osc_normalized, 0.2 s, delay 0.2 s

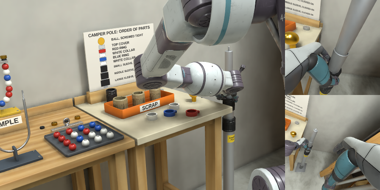R 540 -364 1166, 0 0 -100, 100 0 0, 119, tips 21 -14 152, 30 130 154, 6 130 155. L 794 -173 810, 44 -56 -71, -78 -62 1, 34, tips 22 -21 153, 22 -95 155, 9 -55 78. Camera -815 522 1367, 95 -15 -29, -18 -98 -7

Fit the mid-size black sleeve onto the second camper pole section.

[0.000, 0.000, 0.000, 0.000, 0.000, 0.000, -1.00, 0.000, 0.000, 0.000, 0.000, 0.000, 0.000, 0.000, 0.000, 0.000, -0.001, 0.001, -0.057, 0.000, 0.000, 0.000, 0.68, 0.000, 0.000, 0.000, 0.000, 0.000, 0.000, 0.000, 0.000, 0.000]
